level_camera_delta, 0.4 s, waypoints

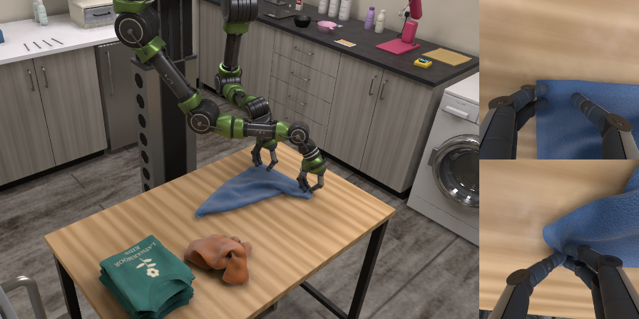R 315 1012 1332, 4 100 6, -84 0 54, 0, tips 0 -2 144, 12 14 145, -12 11 148. L 146 1012 1479, -4 100 -2, 72 1 -69, 32, tips 0 26 146, 12 -24 147, -12 -23 147. Base. Camera 1851, 3 56 83, 100 -5 0

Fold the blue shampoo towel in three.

R501501500500500500500t500514492i500492497m500483493 L495504504500500500482t500499500i500509499m500509499 B500500500
